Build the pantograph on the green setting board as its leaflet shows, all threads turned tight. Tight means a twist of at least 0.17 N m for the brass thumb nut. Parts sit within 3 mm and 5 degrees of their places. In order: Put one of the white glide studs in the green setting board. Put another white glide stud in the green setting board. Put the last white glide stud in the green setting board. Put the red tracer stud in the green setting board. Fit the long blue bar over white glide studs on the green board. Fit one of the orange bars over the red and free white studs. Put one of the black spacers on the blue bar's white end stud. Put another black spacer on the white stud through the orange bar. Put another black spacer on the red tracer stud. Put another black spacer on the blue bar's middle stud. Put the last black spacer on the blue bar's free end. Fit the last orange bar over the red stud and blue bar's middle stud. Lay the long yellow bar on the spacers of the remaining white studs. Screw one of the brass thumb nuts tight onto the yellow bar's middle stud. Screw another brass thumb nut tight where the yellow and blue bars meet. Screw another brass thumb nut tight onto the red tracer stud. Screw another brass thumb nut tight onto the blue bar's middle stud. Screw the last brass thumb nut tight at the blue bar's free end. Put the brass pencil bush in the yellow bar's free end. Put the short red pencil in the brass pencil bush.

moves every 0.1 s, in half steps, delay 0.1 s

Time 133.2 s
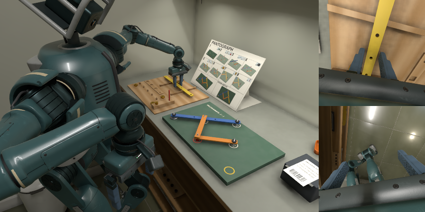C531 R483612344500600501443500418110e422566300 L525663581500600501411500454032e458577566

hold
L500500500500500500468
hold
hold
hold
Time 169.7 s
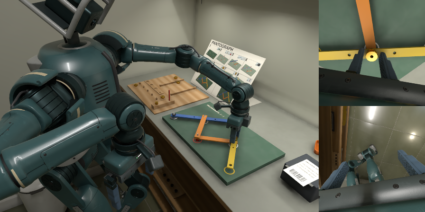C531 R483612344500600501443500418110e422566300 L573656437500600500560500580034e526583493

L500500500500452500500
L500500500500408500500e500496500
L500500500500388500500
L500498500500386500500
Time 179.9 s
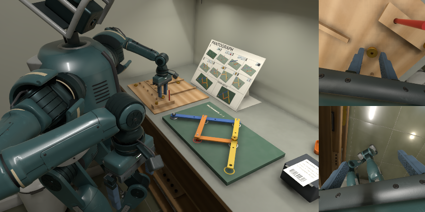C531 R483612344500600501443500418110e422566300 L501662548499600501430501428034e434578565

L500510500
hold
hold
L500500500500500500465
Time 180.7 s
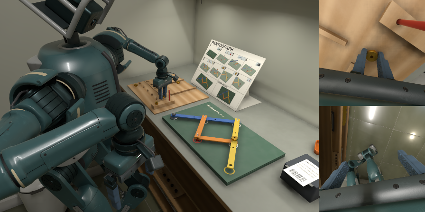C531 R483612344500600501443500418110e422566300 L501665548499600501430501428024e435578566

L500476500e482508497
L500450500
L500422500
L505406495498496500500
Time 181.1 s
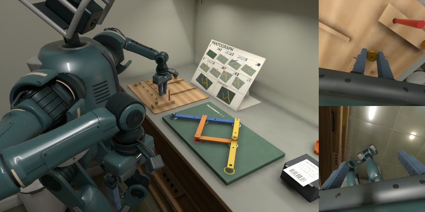C531 R483612344500600501443500418110e422566300 L501657548500600501430501428023e432579565

L533416471500480500500e521502505
L564438443500464500500e579506512
L584458426500452502500e613500514
L589474421500446502500
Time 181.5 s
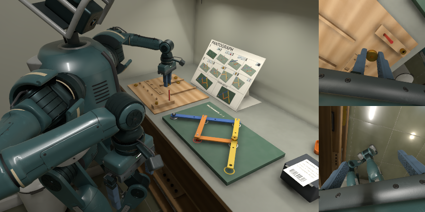C531 R483612344500600500443500418110e422566300 L510641540500600501445501416023e437579566

L589484421500444500500
L589490421500444498500
L589494421500444498500
L589496421498442500500
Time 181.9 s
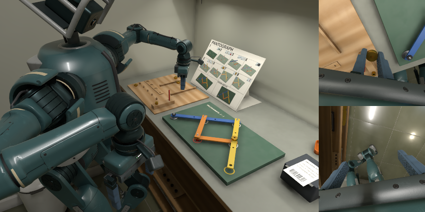C531 R483612344500600500443500418110e422566300 L530638522499600501484501401023e465576565

L589498421498442500500
L589500421500442498500
L592502419500442498500e602488431
L591504421500442498500e593488425
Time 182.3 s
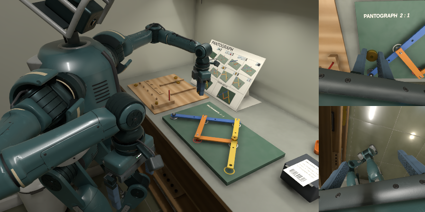C531 R483612344500600500443500418110e422566300 L550638504499600501528501404023e491573554

L591508421500442498500e586494418
L589514421500444498500e576502413
L591520423500446498500e572512402
L589526425498448498500e562518398
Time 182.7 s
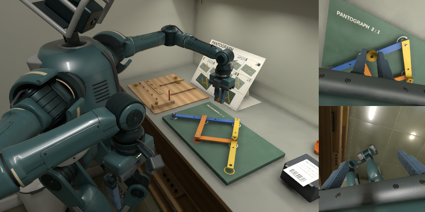C531 R483612344500600500443500418110e422566300 L570641487499600500566501425023e511572536

L575532437500456498500e547520404
L560538451500464498500
L539538470500478498500
L521534485500490498500
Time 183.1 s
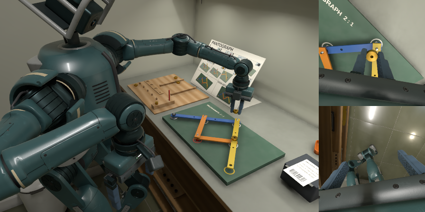C531 R483612344500600501443500418110e422566300 L586649472499600500586501450023e523578511

L508520499500496498500
hold
L500500502
hold
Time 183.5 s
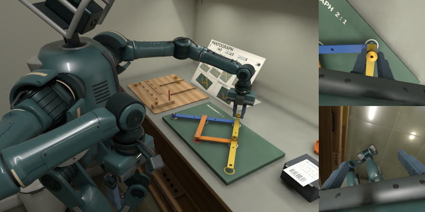C531 R483612344500600501443500418110e422566300 L587652472500600500587500451023e524579510

hold
L500504502
L500510502
L500512502
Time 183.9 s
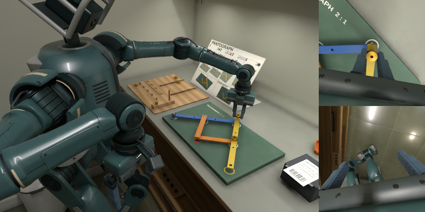C531 R483612344500600501443500418110e422566300 L587653472500600500587500451023e523580510

L500510500
L500510500
L500510500
hold
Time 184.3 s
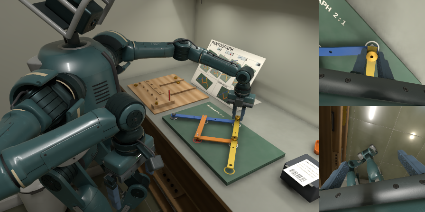C531 R483612344500600501443500418110e422566300 L587655473500600500587500451023e523581509

hold
L500502498500546500500
L500502498500592500500
L500502500500606500500e503498496
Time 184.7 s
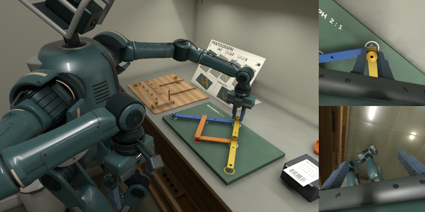C531 R483612344500600501443500418110e422566300 L587655472500600500574500432023e523582509

L500502500500608500500
L500502500500610500500
L500502500500608500500
L500502500500606500500e500500500
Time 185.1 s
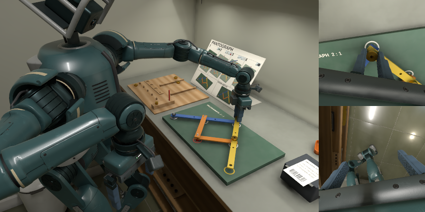C531 R483612344500600501443500418110e422566300 L587655472500600500501500400023e523582509

L500502500500608500500
L500502500500608500500
L500502500500608500500e500500500
L500502500500608500500
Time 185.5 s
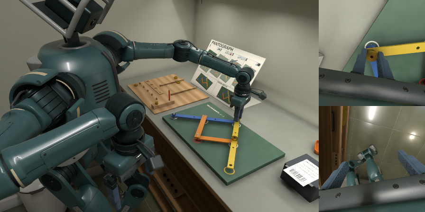C531 R483612344500600501443500418110e422566300 L587655472500600500428500431023e523582509

L500502500500610500500
L500502500500608500500
L500502500500608500500e500498500
L500502500500606500500
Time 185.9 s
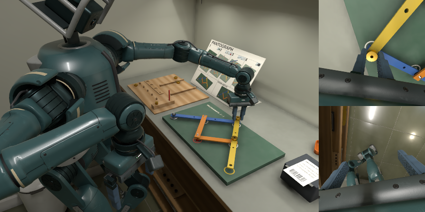C531 R483612344500600501443500418110e422566300 L587655472500600500400500506023e523583509

L500502500500610500500
L500502500500608500500e500498500
L500502500500608500500
L500502500500610500500
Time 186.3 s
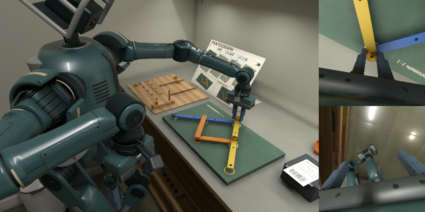C531 R483612344500600501443500418110e422566300 L586655472500600500436500577023e523583509

L500502500500608500500
L500502502500608500500e497498504
L500502502500602500500
L500500500500562500500
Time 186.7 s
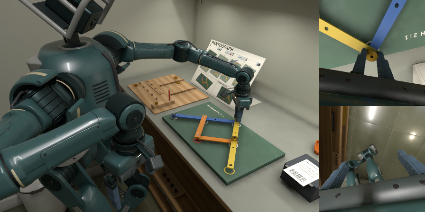C531 R483612344500600501443500418110e422566300 L586655472500600500521500598023e523583510

L500500500500522500500
hold
hold
L500502500500500500510
hold
